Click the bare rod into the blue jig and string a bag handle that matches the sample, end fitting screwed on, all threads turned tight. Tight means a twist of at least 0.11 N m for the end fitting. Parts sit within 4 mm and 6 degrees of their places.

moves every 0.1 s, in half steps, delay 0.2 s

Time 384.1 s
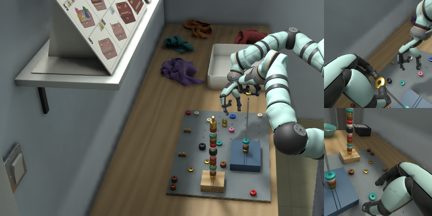C532 R553755644523586455409503459026t512513605i513566606m505536562e623716718 L562719612512597523590500457009t515477591i515448592m506462553e578698519

hold
hold
L500498498
hold
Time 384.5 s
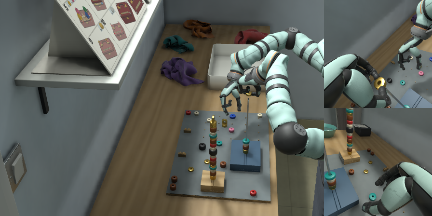C532 R553755643523586455409503459026t512513605i513566606m505536562e623716718 L562719612511597523590500457009t515477591i515448592m506463556e578698519

hold
hold
L502506500
L504516497
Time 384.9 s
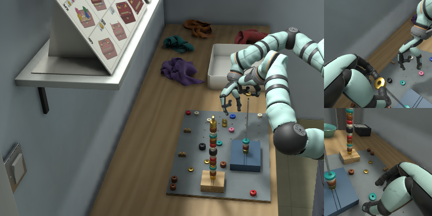C532 R553755643523586455409503459026t512513605i513566606m505536562e623716718 L562719612511597523590500457010t514478590i515448592m506463556e578698519

L504520497
L502520498
L502516498504500497500
L502514498509500494500
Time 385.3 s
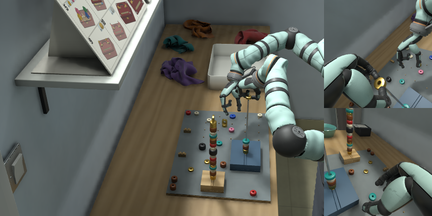C532 R553755643523586455409503459026t512513605i513566606m505536562e623716718 L562723612511597523590500457010t514478590i515448592m506463556e578700519

L502518498517500493500
L501522496524500489500
L501524496528500487500
L501526496530500486500
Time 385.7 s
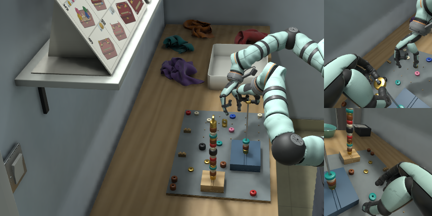C532 R553755643523586455409503459026t512513605i513566606m505536562e623716718 L562728612517592534590500457009t514478590i515448592m506463556e576707514

L502524498524500489500
L502524498519500490500
L504538499
L502558500
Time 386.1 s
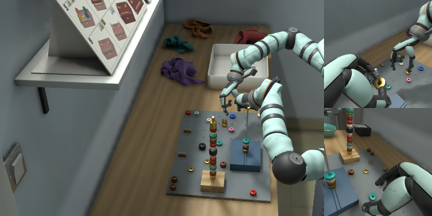C532 R553755643523586455409503459026t512513605i513566606m505536562e623716718 L562734612524583551590500457009t514478590i515448592m506463556e577717508

L502576500
L502586500
L502590498
L504586497
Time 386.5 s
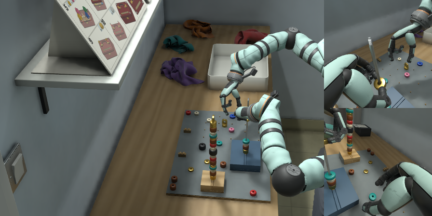C532 R553755643523586455409503459026t512513605i513566606m505536562e623716718 L562750612525582551590499457009t514478590i515448592m506463556e576727506

L504572499
L504554499t500497499
L502528500i501504498m500500499
hold
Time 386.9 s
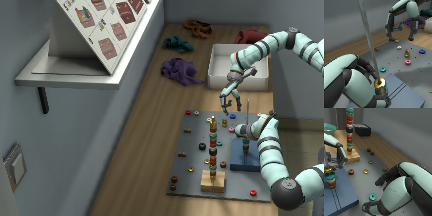C532 R553755643523586455409503459026t512513605i513566606m505536562e623716718 L563766612525582551590499457009t514477590i515448592m506463556e577738505

hold
hold
Lt500499500i500504499
Lt500501503i499500504
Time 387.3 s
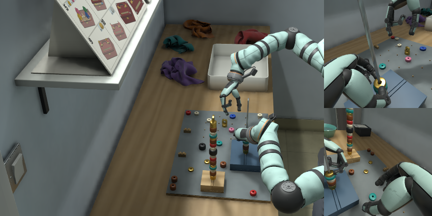C532 R553755643523586455409503459026t512513605i513566606m505536562e623716718 L563767612525582551590499457009t514477591i516448592m506463555e577739505

Lt500510510i497487512m500500502
Lt497522513i497472513m500500505
Lt498529510i497466510
L502500500t499522504i500474501m500500505
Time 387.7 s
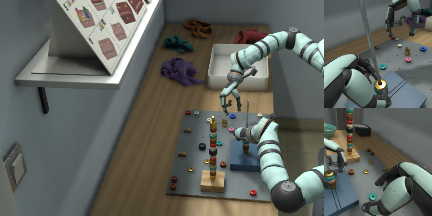C532 R553755643523586455409503459026t512513605i513566606m505536562e623716718 L563767612525582551590500457016t514482597i514444599m506463556e577738505

Lt500513499
Lt500506499
hold
hold
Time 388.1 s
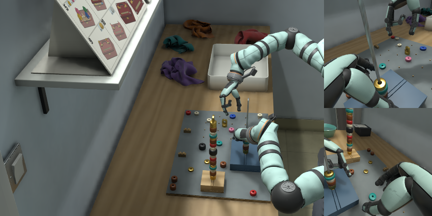C532 R553755643523586455409503459026t512513605i513566606m505536562e623716718 L563768612525582551590499457058t513508604i513413604m506463562e577739505

R496508480500492500500 L492492477t500491501i500506501
R488518459498484500500 L480490451t500487501i500511501
R480528439498476498500 L474490426502502500500t500485501i500512501
R475534423498470498500 L474492407t500488500i500508499
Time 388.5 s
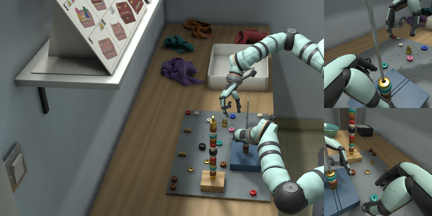C532 R553757641525586456411503455026t512513605i513566606m505536562e622716717 L561767609525582551590499457053t513506604i513417606m506463562e578738503

R474536415496468499500 L483502397t500489500i500507499
R473534413496466499500e426544422 L495512397500502502500t500495500i500509500
R475530413496466499500e431540413 L510522400500506500500t500495500i500504500
R475526413494468499500e437542404 L518528403500506500500i500505500
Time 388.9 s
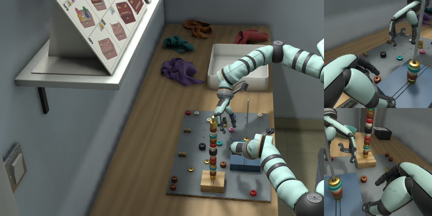C532 R546766622538584462426503433026t512513605i513566606m505536562e603727702 L556768586525582552590500456031t513490605i513430605m506463562e593732483

R474532419494468501500e444552397 L523528406500508500500t500496500
R476536429496470501500e455562393 L522524414498510500500t500501500i500502500
R487540452498478500500e474560415 L517530442498508500500t500499500i500503500
R495540474498488500500 L511534471500504498500i500500499
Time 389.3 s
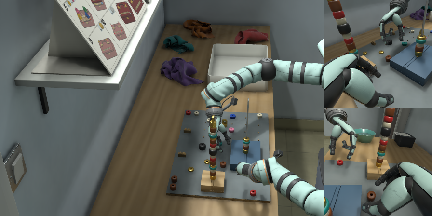C532 R541773604548582469445501417026t512513605i513566606m505536562e591737680 L561774565528582551587501451025t513487605i513435606m506463562e610723472

R499524494 L506522491500502498500t500499500i500499500
R502504500 Li500499500
R504496501
hold
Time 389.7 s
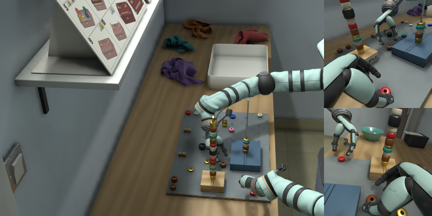C532 R540779601550582471449500414026t512513605i513566606m505536562e590743674 L562779561529582550586500449026t513487605i513434605m506463562e613723471

hold
hold
R503496504
L501496504
hold
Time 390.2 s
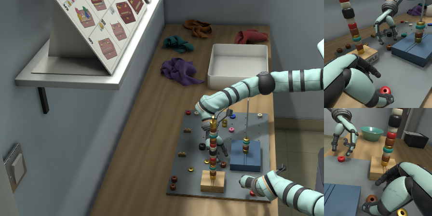C532 R540779601549582471449500414026t512513605i513566606m505536562e590743674 L562779561529582550586500449025t513487605i513435605m506463562e613724471

R502496502
hold
hold
R502510502t500506500i500494500e500518488
R500524502e501530484
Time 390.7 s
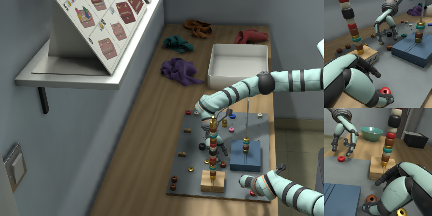C532 R540779601549582471449500414026t512513605i513566606m505536562e590743674 L562779561529582550586500449025t513487605i513435605m506463562e612724471

R501530504t500506500i500493500e501528485
R503526504t500505500i500492500
R502514502t500505500i500493500
Rt500505500i500492500
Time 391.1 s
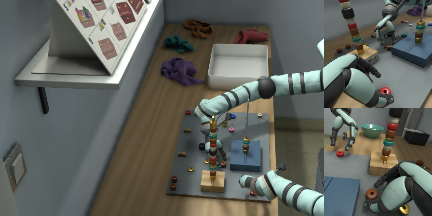C532 R539784601550582471449500414017t512518605i513559606m505536562e591747673 L562779561529582550586500449025t513487605i513435605m506463562e612724471

R504498501t500505500i500492500
Rt500501499i500496499
Rt501505499i501493498
R502492502t501509497i502490496m500500498
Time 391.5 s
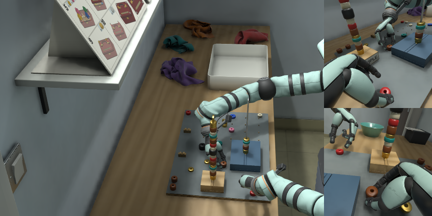C532 R539786601549582471449500414011t512522605i513553607m505537562e591748673 L562779561529582550586500449025t513487605i513435605m506463562e612724471

R505472503500504500500t501513497i502489496
R505446507500512500500m500500497
R509422515500522500500t501513497i501489497m500500497
R511404524498530498500
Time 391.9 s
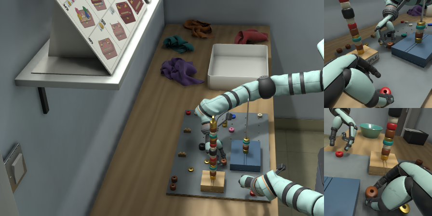C532 R540782602549582470447500415010t512522604i513551606m505537560e591747674 L561779561529582550586500449025t513487605i513435605m506463562e612724471

R512400532497534496500i502488496m500500497
R513400536497536496500
R514402540500536498500e527434556
R516400540500534498500m500500498e530430549
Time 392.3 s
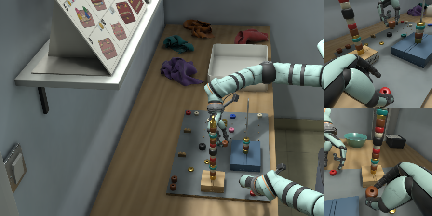C532 R541762607541581459429501430009t512522605i513551606m505537557e594738687 L562779561529582550586500449025t513487605i513435605m506463562e612724471

R519400537500530498500e532434541
R523400534500528498500e533436532
R528398527500528498500m500500498e536434528
R534398518500530498500
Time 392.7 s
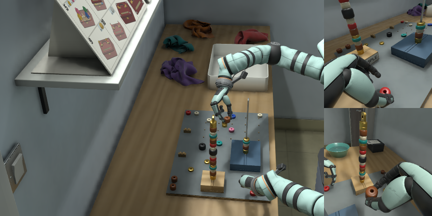C532 R544741615530581449413501450009t512522605i513551606m505537555e601722699 L562779561529582550586500449025t513487605i513435605m506463562e612724471

R544404504502532500500
R554414494502534500500t502512497m500501499
R560436484502534502500
R559460479502530502500
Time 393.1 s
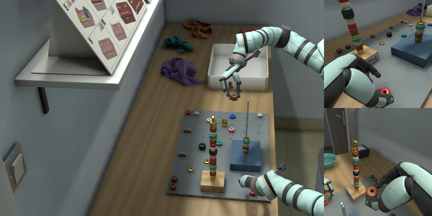C532 R551720617517581444404502472009t512522605i513551606m505537554e610707704 L562779562529582550586500449025t513487605i513435605m506463562e612724471

R545490479500520502500
R528514487500510502500
R513514495
hold
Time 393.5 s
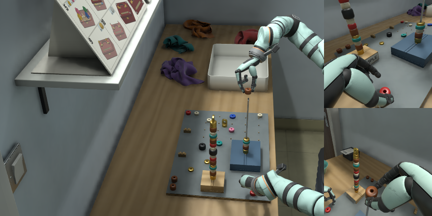C532 R562714613505582443400500491010t513522605i513551606m505538553e617696705 L562779561529582550586500449025t513487605i513435605m506463562e612724471

hold
hold
R504498499
hold
R498506502
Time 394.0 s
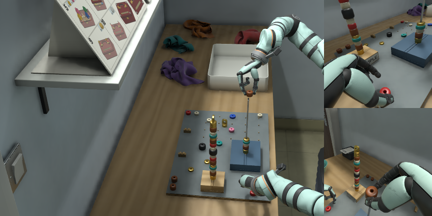C532 R562716612504582443400500492010t513522605i513551606m505538553e617696705 L562779561529582550586500449025t513487605i513435605m506463562e612724471

R497514505
R499518504
R502518502
R502518502
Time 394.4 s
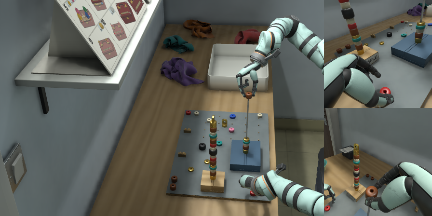C532 R562718613505582443400500492010t513522605i513551606m505538553e617696705 L562779561529582550586500449025t513487605i513435605m506463562e612724471

R502518502
R502524502
R502534502
R502556502
